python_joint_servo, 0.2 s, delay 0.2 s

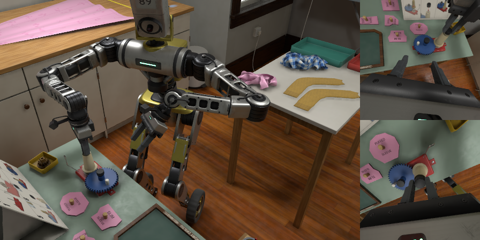R joints 82 25 -77 89 -98 99 99, 474 -88 134, 0 0 -100, -59 -81 0, 27. L joints 78 60 -78 135 63 -59 -143, 414 103 179, 50 -46 -73, -68 -73 0, 60. Torso joints 340. Base. Camera 1176 589 931, -74 -31 -59, -39 92 0
right.servo_j([1.429, 0.443, -1.345, 1.562, -1.704, 1.730, 1.725])
right.gripper.move(0.027)
left.servo_j([1.370, 1.048, -1.361, 2.358, 1.096, -1.037, -2.490])
left.gripper.move(0.060)
torso.move(0.340)
base.move(0.000, 0.000, 0.000)

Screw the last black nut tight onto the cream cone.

right.servo_j([1.421, 0.438, -1.331, 1.559, -1.711, 1.745, 2.619])
right.gripper.move(0.017)
left.servo_j([1.373, 1.047, -1.359, 2.358, 1.099, -1.039, -2.490])
torso.move(0.339)
